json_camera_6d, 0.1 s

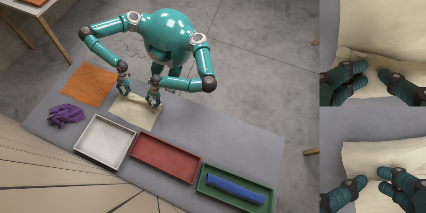R -261 -100 1206, -13 61 78, 91 38 -15, 12, tips 0 -16 146, 12 13 147, -12 15 147. L -52 -12 1172, -13 61 78, -91 -39 15, 12, tips 0 15 145, 12 -14 147, -12 -14 147. Base. Camera 1116, 2 -42 -91
{"right": {"position": [-0.261, -0.100, 1.206], "rotation": [0.392, -0.690, 0.609, 0.911, 0.382, -0.153], "gripper": 0.012, "thumb": [0.000, -0.016, 0.146], "index": [0.012, 0.013, 0.147], "middle": [-0.012, 0.015, 0.147]}, "left": {"position": [-0.052, -0.012, 1.172], "rotation": [-0.400, 0.692, -0.600, -0.907, -0.392, 0.153], "gripper": 0.012, "thumb": [0.000, 0.015, 0.145], "index": [0.012, -0.014, 0.147], "middle": [-0.012, -0.014, 0.147]}, "base": [0.000, 0.000, 0.000]}

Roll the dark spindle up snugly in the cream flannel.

{"right": {"position": [-0.264, -0.095, 1.205], "rotation": [0.391, -0.688, 0.611, 0.911, 0.384, -0.151], "gripper": 0.014, "thumb": [0.000, -0.016, 0.145], "index": [0.012, 0.016, 0.148], "middle": [-0.012, 0.015, 0.147]}, "left": {"position": [-0.054, -0.007, 1.171], "rotation": [-0.399, 0.691, -0.602, -0.907, -0.393, 0.151], "gripper": 0.014, "thumb": [0.000, 0.016, 0.145], "index": [0.012, -0.014, 0.147], "middle": [-0.012, -0.016, 0.148]}, "base": [0.000, 0.000, 0.000]}
